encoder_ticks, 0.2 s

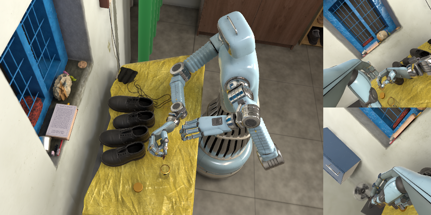R joints 80 -8 -61 79 -9 -31 144, 450 467 916, -40 92 -7, 92 40 4, 1, tips 16 79 126, 25 95 127, 6 96 127, -9 64 58, -22 63 51. L joints -34 72 109 121 108 -98 15, 306 428 1048, 0 0 -100, -100 0 0, 108, tips 16 -23 126, 25 -155 127, 7 -155 127, -11 -156 122, -28 -156 103. Torso joints 198. Camera 518 1062 2195, -4 -55 -84, -100 -4 7
2953,1958,1355,2951,1951,1700,3690,1,16,79,126,25,95,127,6,96,127,-9,64,58,-22,63,51,1667,2871,3293,3429,3277,935,2215,108,16,-23,126,25,-155,127,7,-155,127,-11,-156,122,-28,-156,103,198

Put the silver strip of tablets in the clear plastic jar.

2937,1931,1331,2899,1881,1754,3786,0,16,81,125,25,93,126,7,94,126,-10,64,58,-21,63,51,1667,2871,3291,3430,3277,936,2215,108,16,-23,126,25,-155,127,7,-155,127,-11,-156,122,-28,-156,103,198
